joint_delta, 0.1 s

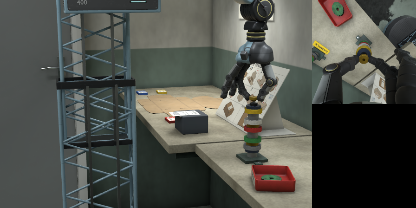R joints -16 67 43 103 -71 42 -121, 491 473 224, 0 0 -100, -75 -67 0, 23, tips 0 -25 175, 30 94 177, 0 21 177, -30 95 177. Torso joints 884. Base. Camera 1917 -150 511, -96 20 -20, 20 98 -1

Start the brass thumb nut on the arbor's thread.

R458467437499569448687485t500517494i500500500m500477491r500500500 T499 B500500500
